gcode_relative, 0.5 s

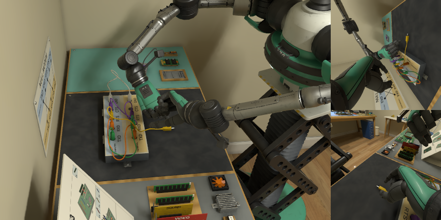R 466 -87 888, -47 2 -88, 4 100 0, 14, tips 15 27 124, 15 68 126, 6 43 74, -10 40 66, -21 39 59. L 559 56 1004, 71 -41 -58, 50 87 0, 14, tips 15 -26 125, 15 -67 126, 6 -44 74, -10 -40 66, -21 -39 59. Base. Camera 842 733 1629, -33 -71 -63, -93 37 7

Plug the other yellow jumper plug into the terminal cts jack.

T1 G91 G1 X6.0 Y3.4 Z-17.4 A0.1 B0.2 C0.2 S13.8
T2 G91 G1 X-0.5 Y0.8 Z-0.8 A0.0 B0.0 C0.0 S14.3
